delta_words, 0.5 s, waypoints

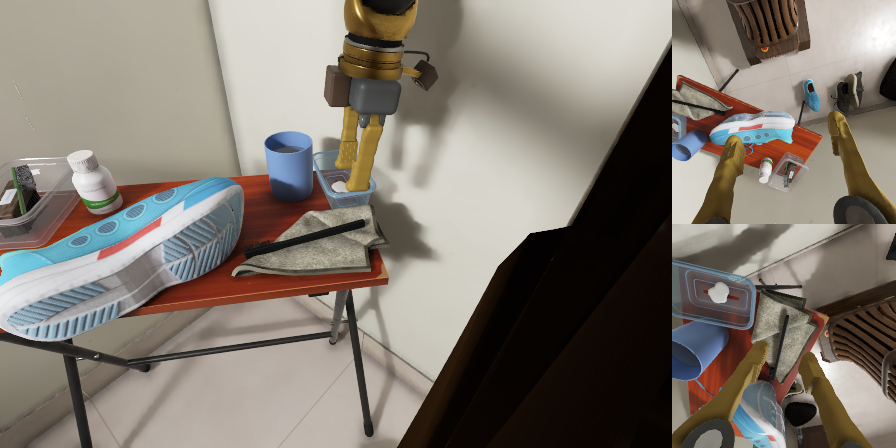R 25 237 389, -11 99 -3, 24 -1 -97, 40. L -258 56 143, 0 100 0, -65 0 -76, 100. Camera 364, 1 65 76, 100 -1 0

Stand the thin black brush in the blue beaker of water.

R left 4 down 32 near 1 ccw 4 tipleft 1 L right 0
